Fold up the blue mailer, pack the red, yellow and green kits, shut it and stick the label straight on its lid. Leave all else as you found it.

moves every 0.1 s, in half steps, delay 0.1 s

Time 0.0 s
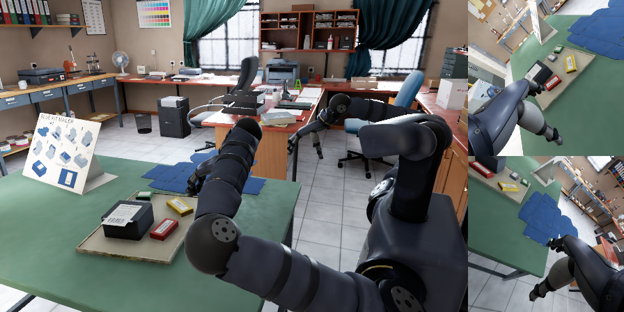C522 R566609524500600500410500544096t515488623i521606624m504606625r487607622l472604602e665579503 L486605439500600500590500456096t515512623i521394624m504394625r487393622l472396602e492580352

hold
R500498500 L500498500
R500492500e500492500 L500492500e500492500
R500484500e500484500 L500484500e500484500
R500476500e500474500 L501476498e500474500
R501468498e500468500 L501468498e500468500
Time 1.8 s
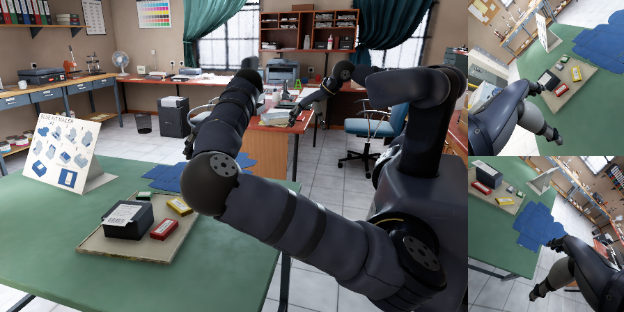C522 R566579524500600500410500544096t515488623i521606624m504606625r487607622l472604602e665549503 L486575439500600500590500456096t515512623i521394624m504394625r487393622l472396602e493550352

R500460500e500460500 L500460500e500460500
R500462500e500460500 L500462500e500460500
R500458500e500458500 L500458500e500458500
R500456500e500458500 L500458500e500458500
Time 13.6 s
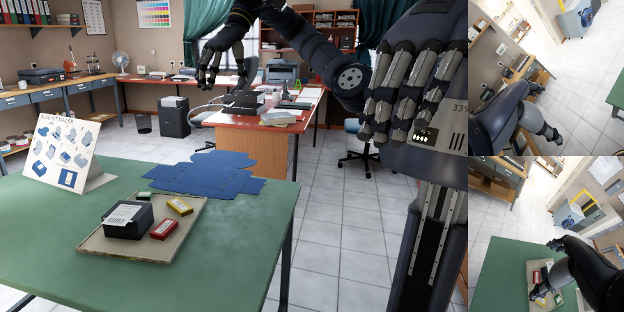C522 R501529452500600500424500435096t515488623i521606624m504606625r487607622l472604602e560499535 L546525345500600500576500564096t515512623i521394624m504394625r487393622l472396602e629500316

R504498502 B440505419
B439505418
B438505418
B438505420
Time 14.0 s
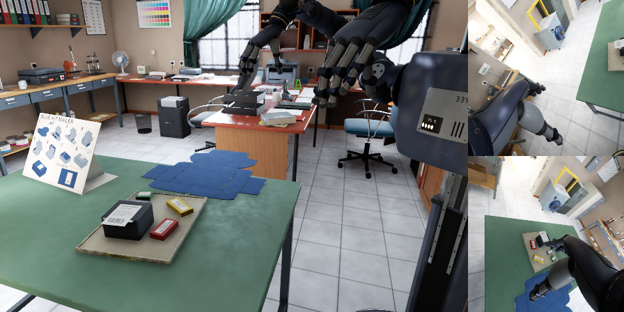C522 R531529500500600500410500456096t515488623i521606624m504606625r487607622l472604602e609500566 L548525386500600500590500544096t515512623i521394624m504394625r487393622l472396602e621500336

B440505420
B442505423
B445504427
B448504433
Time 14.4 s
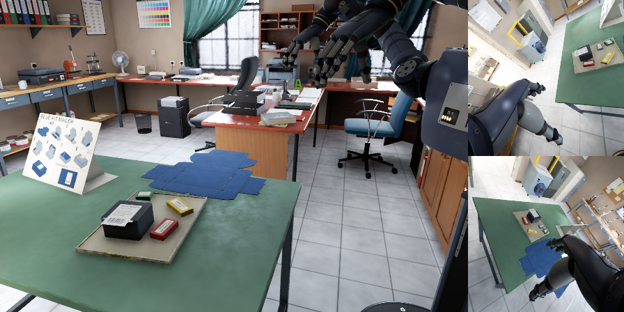C522 R571529538500600500402500478096t515488623i521606624m504606625r487607622l472604602e661500583 L560525422500600500598500522096t515512623i521394624m504394625r487393622l472396602e620500357

B452503437
R498500495 L498502495 B457503443
B463502451
R495500496 B468502458
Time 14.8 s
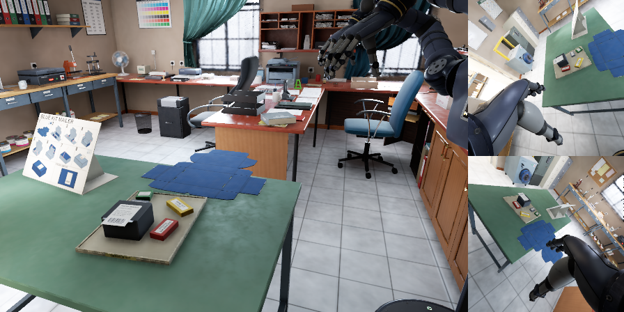C522 R605529559500600500400500496096t515488623i521606624m504606625r487607622l472604602e702500588 L575525447500600500600500504096t515512623i521394624m504394625r487393622l472396602e621500372

L495502496 B474502466
B481501475
B488501485
R493500497 L494502495 B495501492
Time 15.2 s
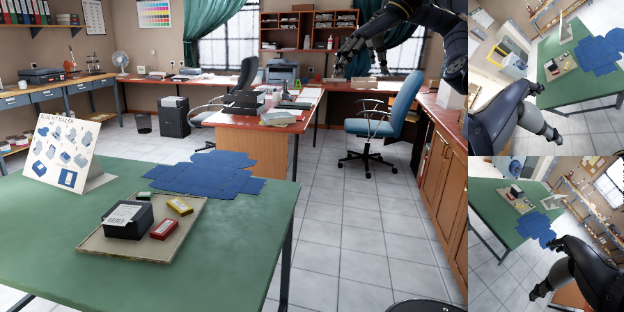C522 R622529566500600500400500503096t515488623i521606624m504606625r487607622l472604602e720499587 L583525456500600500600500496096t515512623i521394624m504394625r487393622l472396602e624500379

B504501492
R493502497 B516501486
B530500474
R492504503 B542499461
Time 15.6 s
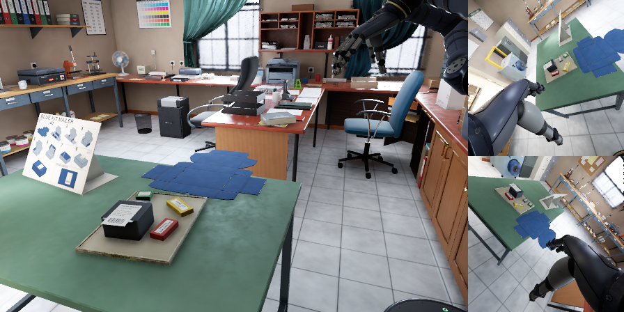C522 R619529567500600500400500506096t515488623i521606624m504606625r487607622l472604602e717499587 L578525458500600500600500494096t515512623i521394624m504394625r487393622l472396602e616500381

L490504507 B552498453
R493504506 B559498451
B563497448
R500500500 B564497447
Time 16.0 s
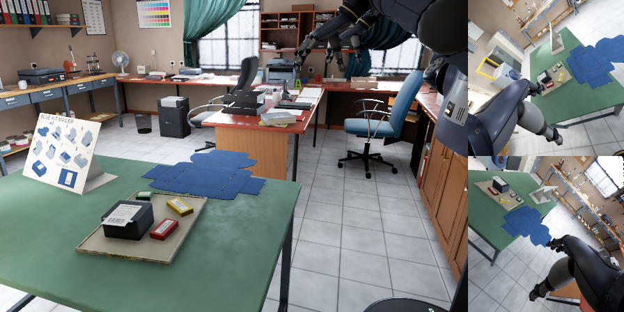C522 R608529581500600500402500518096t515488623i521606624m504606625r487607622l472604602e709499588 L553525479500600500598500481096t515512623i521394624m504394625r487393622l472396602e583500396

B562496449
B556497455
B547497462
B537498472
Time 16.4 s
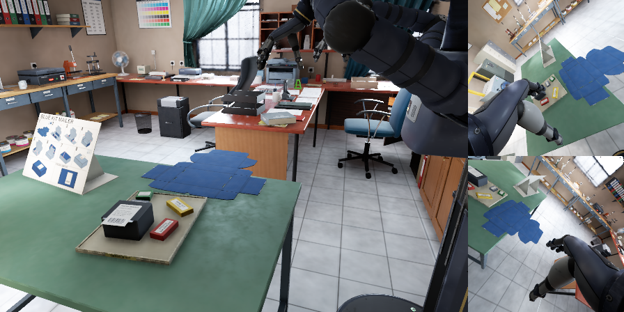C522 R600530596500600500405500531096t515488623i521606624m504606625r487607622l472604602e702499589 L532526502501600500595499469096t515512623i521394624m504394625r487393622l472396602e551500416

B525498481
R507496494 B511499492
R505496494 L506496492
L508496493
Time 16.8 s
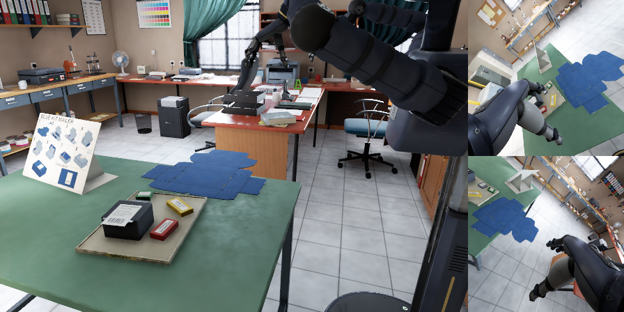C522 R598529600500600500406500535096t515488623i521606624m504606625r487607622l472604602e700499590 L527525508500600500594499465096t515512623i521394624m504394625r487393622l472396602e543500422

hold
hold
hold
hold
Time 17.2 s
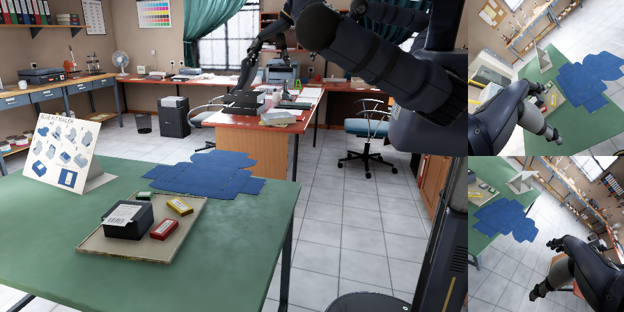C522 R599529600500600500406500534096t515488623i521606624m504606625r487607622l472604602e700499590 L528525508500600500594500465096t515512623i521394624m504394625r487393622l472396602e543500421

hold
hold
hold
hold
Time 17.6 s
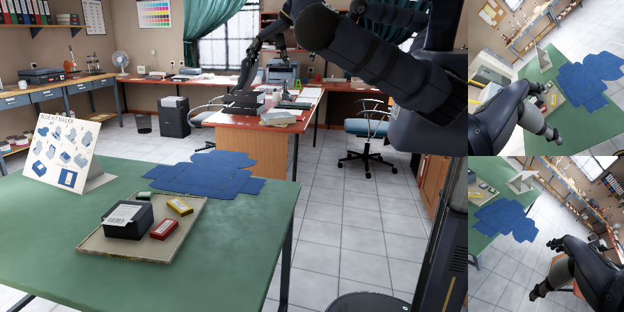C522 R599529599500600500406500534096t515488623i521606624m504606625r487607622l472604602e700499590 L528525507500600500594500465096t515512623i521394624m504394625r487393622l472396602e543500421

Lt503498501i500498499 B500500500
Lt530479502i501490496m500493499r500498499
Lt555449491i503474485m500482496r499488496l498497498
Lt555422471i505467477m500469489r497480491l494491493
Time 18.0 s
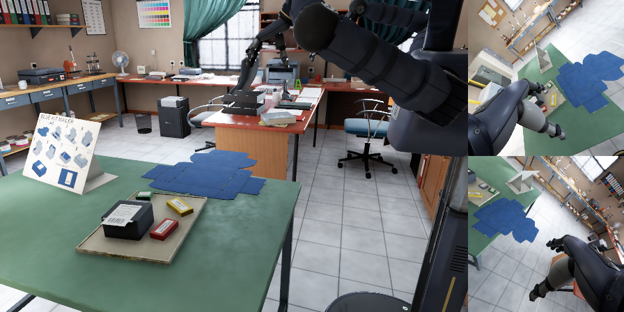C522 R599529600500600500406500534096t515488623i521606624m504606625r487607622l472604602e700499590 L528525507500600500594500465092t546492625i522384620m504386624r487389620l472395602e543500421

Lt520412454i505473478m500463480r496468480l490485487
Lt489433461i503483483m500476485r496476482l490483483
Li501492491m501489491l494489488
Lt485486493m501494494r499494494l497494493
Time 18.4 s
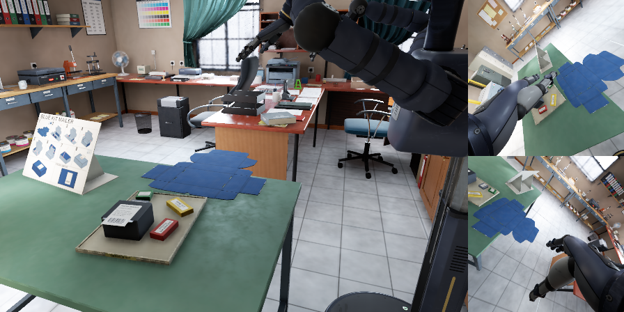C522 R599529600500600500406500534096t515488623i521606624m504606625r487607622l472604602e700499590 L528525507500600500594500466033t565402578i526359600m504351606r483358601l462380590e543500421

Lt491495498l498496495
Rt504502501i500502499 Lt494497499m500497497l499497497
Rt531521502i501510496m500507499r500502499 Lt497498498r500499499l499498497
Rt555551491i503526485m500518496r499512496l498504498 Lr500499498l500498498
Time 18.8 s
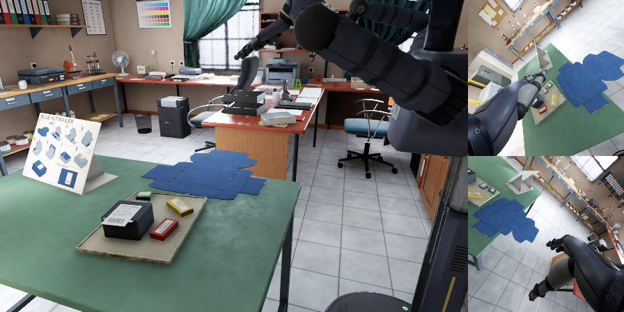C522 R599529600500600500406500534096t524492625i521607624m504608625r487607621l472604602e700499590 L528525507500600500594500465029t555397575i526360601m505347602r482355597l460378586e543500421

Rt554578471i505533477m500531489r497520491l494509493 Ll500499499
Rt519588454i505527478m500537480r496532480l490515487 Lr500499498
Rt489567461i503517483m501524485r496524482l491515485 Lr500499498l500500499
Ri501508491m501511491r498514488
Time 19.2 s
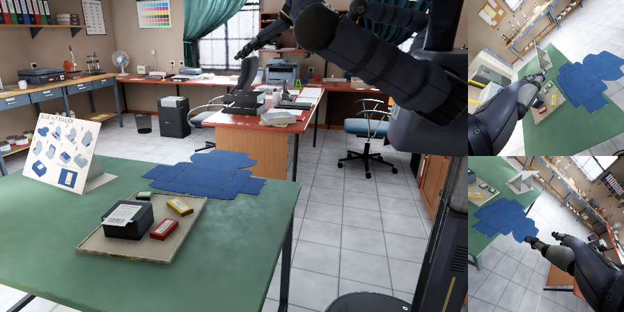C522 R599529600500600500406500534040t572588583i526639602m504648608r483639604l464616593e700499590 L528525507500600500594500465028t555396574i526360601m505347602r483357600l460377585e543500421

Rt486515491m500505494r499506494l497506493
Rt491506497 Ll500499499
Rm500503497 Lr500497497
L496502505502502501500l499498498
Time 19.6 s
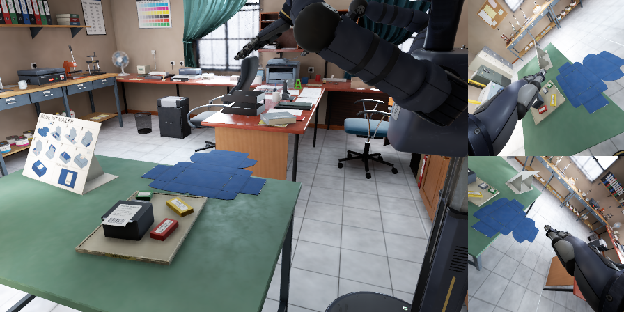C522 R599529600500600500406500534028t557603574i526640601m504653602r482645598l461620589e700499590 L528525507500600500594500465028t555396574i526360601m505347602r483357600l460377586e543500421

Rl499502497 L487508514504504500500r500497497l499498498
L477514527505506498500r500498497e487526514
L466522537507510499500e479544521
L455532546511512500500e477554522
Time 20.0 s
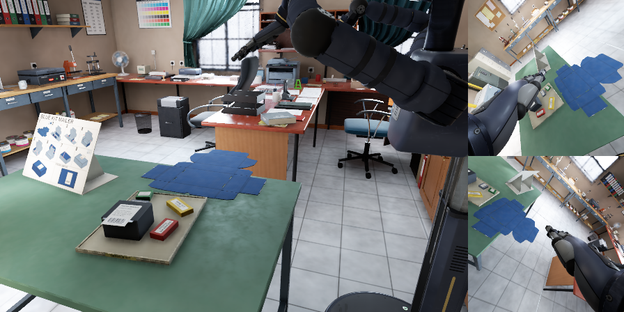C522 R599529599500600500406500534028t556604574i526640601m504653602r482645598l461620589e700499590 L524528513501600504592501461028t555396574i526360601m505347602r483356599l460376584e541505424

L446542550513514499500r499499498l500501501e477562522
L439550553515514500500r499499498e477574527
L430562554514512502500e479586532
L423578553514510504500e483596532
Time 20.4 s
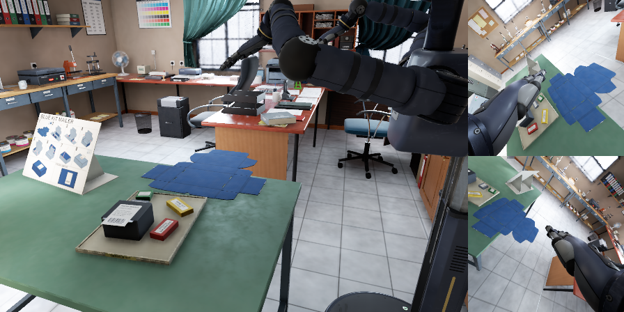C522 R599529600500600500406500534028t556604574i526640601m504653602r482645598l461620589e700499590 L511538524502599513588505452028t555396574i526360601m505347602r482358601l460377585e536520430

L419594549514510504500e489604530
Re500500500 L416610539513508506500e496612524
L419626529509506509500e504614521
L426642517505504509500e512618521
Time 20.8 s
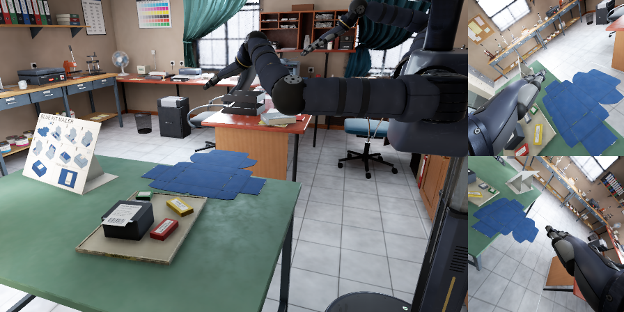C522 R599529600500600500406500534028t556604574i526640601m504653602r482645598l461620589e700499590 L493561533499598521584512448028t555396574i526360601m505347602r482358601l460377585e535543436

L435656508501504507500e521618521
L444666497497502507500e530614516
L459670488494502508500e534604511
L475670478492502507500e539598507
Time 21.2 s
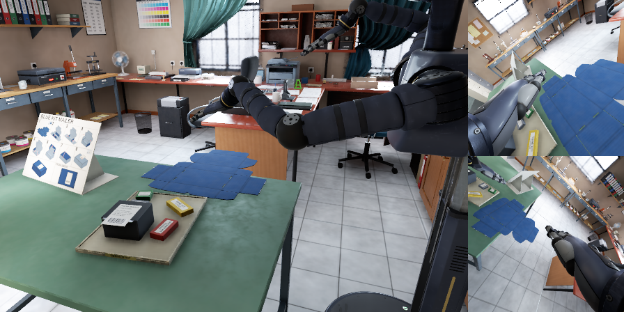C522 R599529600500600500406500534028t556604574i526640601m504653602r482645598l461620589e700499590 L481595533495598519582514445028t555396574i526360601m505347602r482358601l460377585e541566440

L486662472489504506500e543588506
L499648469489504506500e541576506
L509630471489502506500e539564502
L514610473489502504500e532550501
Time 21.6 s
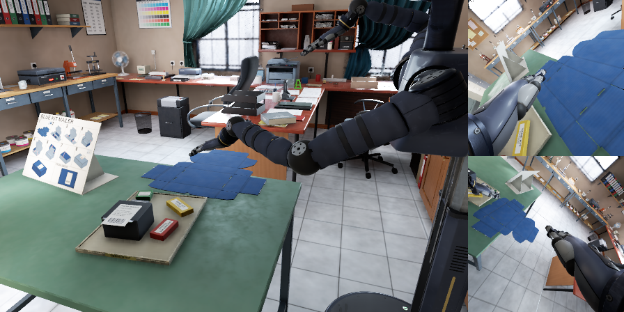C522 R599529600500600500406500534028t556604574i526640601m504653602r482645598l461620589e700499590 L480627527492599511581513442028t555396574i526359601m505347602r482358601l460377585e549582441

L514582480491504500500e526536501
L509554484493502501500e517524501
L504528491e511514500
L502510496500500500500
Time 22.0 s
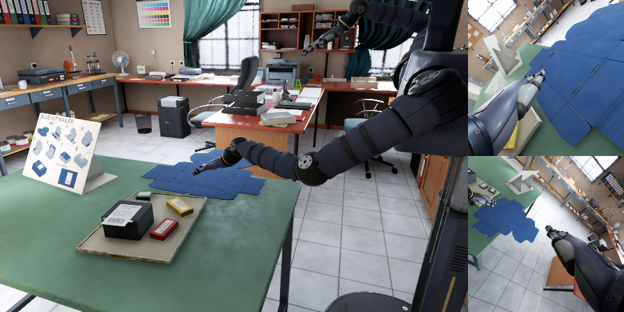C522 R599529600500600500406500534028t556604574i526640601m504653602r482645598l461620589e700499590 L482640523492599506579510440028t555396574i526359601m505347602r482358601l460377585e553588441

hold
hold
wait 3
R498500504
R494500508499500502500
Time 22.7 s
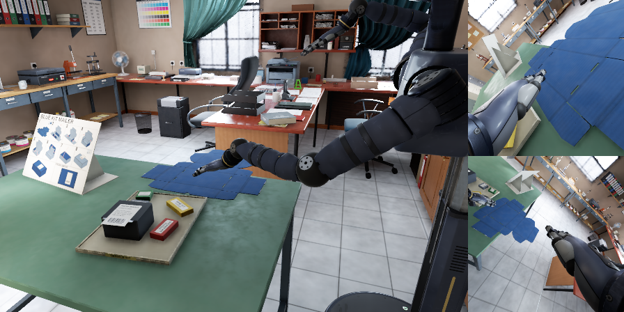C522 R599529600500600500406500534028t556604574i526640601m504653602r482645598l461620589e700499590 L482640523492599506579510440028t555396574i526359601m505347602r482358601l460377585e554588441

R488502517499498506500
R483504523499498508500e492528523
R479506532498498510500e487536529
R474510539500498511500e483542532
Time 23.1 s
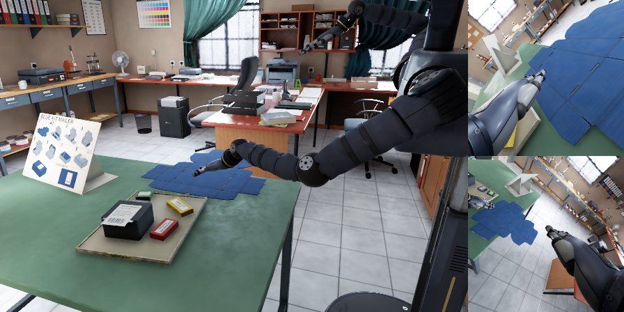C522 R596530603496600499406496533028t556604574i526640601m504653602r482645598l461620589e698504594 L482640523492599506579510440029t555396574i526359601m505347602r482358601l460377585e554588441

R468514547499498513500e480548535
R464518552498498514500e472554538
R457526555498498514500e469562539
R452536557498500514500e460566539
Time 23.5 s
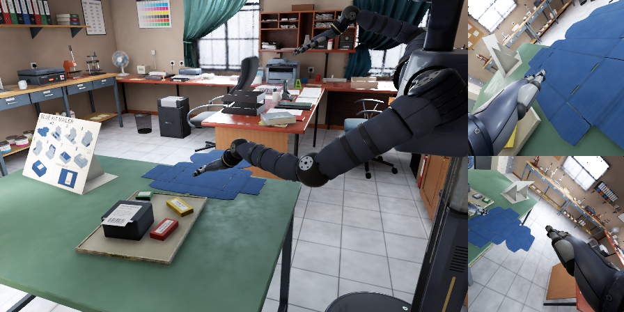C522 R588533614486599497406488532028t556604574i526640601m504653602r482645598l461620589e692516602 L482640523492599506579510440029t555396574i526359600m505347602r482358601l460377585e553588441

R447544559496500514500e454574538
R441554559496500514500e449582536
R435566556497500512500e442586531
R429578551498500510500
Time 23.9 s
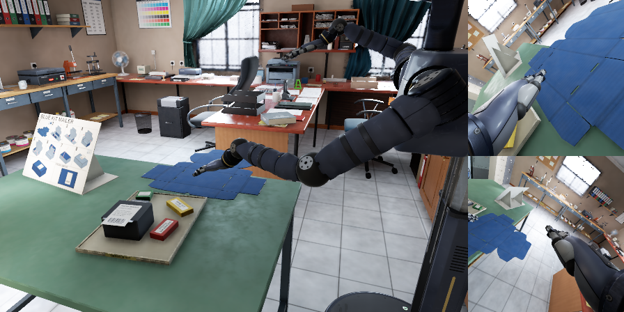C522 R576543626476597494408480532028t556604574i526640601m504653602r482645598l461620589e681533610 L482640523492599506579510440029t555396574i526359600m505347602r482358601l460377585e554588441

R424590542499500508500
R418600531498498505500
R413610518
R408616504499498502500
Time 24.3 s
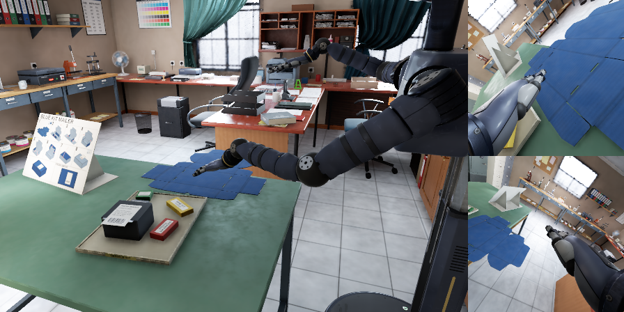C522 R559563635472596491408476532028t556604574i526640601m504653602r482645598l461620589e665553612 L482640523492599506579510440029t555396574i526359600m505347602r482358601l460377585e554588441

R406622488500496500500e416586482
R406624471501494498500e411584473
R406624455502492495500e414578463
R408620441504490495500e414570457
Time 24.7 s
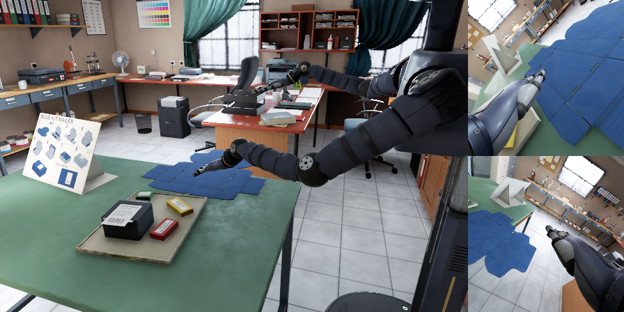C522 R539589631474596489407478529028t556604574i526640601m504653602r482645598l461620589e646570607 L482640523492599506579510440029t555396574i526359600m505347602r482358601l460377585e554588441

R411616425505488494500e417564449
R416608414507488494500e419558446
R422598405507486494500e423550443
R429590400508484493500e429544439
